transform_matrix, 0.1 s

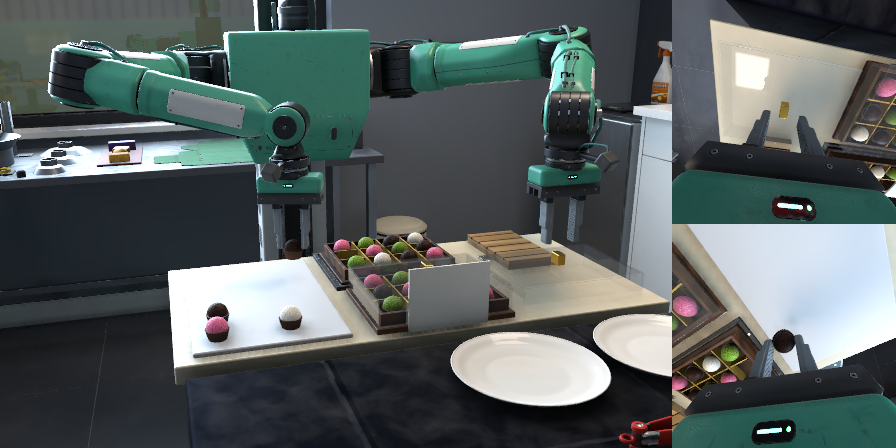R 550 -86 840, 1 0 -100, -29 -96 0, 32. L 682 358 855, 0 0 -100, 5 -100 0, 40. Base. Camera 1707 -236 1205, -94 19 -28, 20 98 -2
right matrix: 0.956 -0.293 0.006 0.550 -0.293 -0.956 0.002 -0.086 0.005 -0.004 -1.000 0.840; gripper: 0.032
left matrix: 0.999 0.051 0.003 0.682 0.051 -0.999 -0.004 0.358 0.003 0.005 -1.000 0.855; gripper: 0.040
base: 0.000 0.000 0.000

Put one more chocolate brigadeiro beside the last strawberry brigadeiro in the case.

right matrix: 0.956 -0.293 0.004 0.532 -0.293 -0.956 0.008 -0.038 0.001 -0.009 -1.000 0.847; gripper: 0.030
left matrix: 0.999 0.051 0.003 0.682 0.051 -0.999 -0.005 0.358 0.003 0.005 -1.000 0.854
